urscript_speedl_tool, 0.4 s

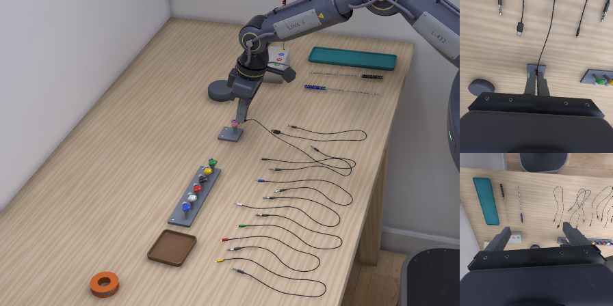R 223 757 1613, 0 100 0, -18 0 -98, 110. L -20 983 1506, -20 98 7, -31 0 -95, 4. Camera 1844, -3 59 81, 100 5 0

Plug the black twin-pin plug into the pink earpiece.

speedl(in_tool([0.000, 0.000, 0.000, 0.00, 0.00, 0.00]), a=5) # right
rq_move(0) # right
speedl(in_tool([-0.007, 0.000, 0.009, 0.00, 0.00, 0.00]), a=5) # left
rq_move(255) # left
